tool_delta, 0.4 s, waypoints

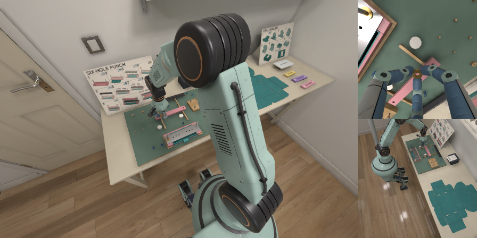R -106 592 431, -2 100 1, -59 -1 81, 15, tips 0 -16 146, 13 8 147, -13 8 146. Base. Head -26 56. Camera 1469, 0 83 56, 100 0 0

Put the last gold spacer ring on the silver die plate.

R409392471501500500486t500505498i492495496m507497497 B500500500
